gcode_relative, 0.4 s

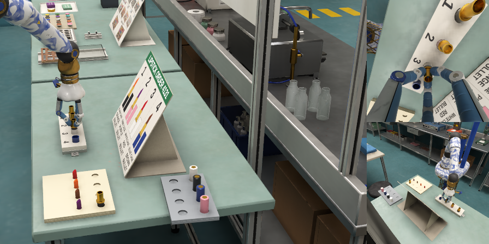R 464 288 68, 0 1 -100, 100 1 0, 12, tips 0 -13 146, 12 7 146, -13 7 146. Base. Camera 418 -1474 883, 22 88 -43, 97 -24 0

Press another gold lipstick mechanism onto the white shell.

G91 G1 X-0.9 Y0.0 Z-9.4 A0.0 B0.0 C0.0 S0.0
